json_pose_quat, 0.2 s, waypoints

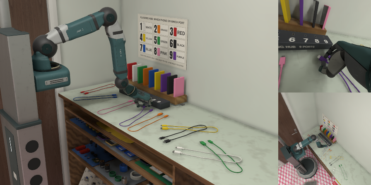R 587 -87 14, 26 27 -93, 79 -61 4, 5, tips 17 32 107, 18 60 108, 6 44 67. Base. Camera -550 -1573 732, 56 76 -32, 80 -60 -1
{"arm": {"position": [0.587, -0.087, 0.014], "rotation": [0.065, -0.880, -0.435, -0.178], "gripper": 0.005, "thumb": [0.017, 0.032, 0.107], "index": [0.018, 0.060, 0.108], "middle": [0.006, 0.044, 0.067]}, "base": [0.000, 0.000, 0.000]}

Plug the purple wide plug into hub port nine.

{"arm": {"position": [0.581, -0.094, 0.026], "rotation": [0.045, -0.865, -0.479, -0.141], "gripper": 0.001, "thumb": [0.018, 0.033, 0.105], "index": [0.019, 0.057, 0.107], "middle": [0.006, 0.044, 0.068]}, "base": [0.000, 0.000, 0.001]}
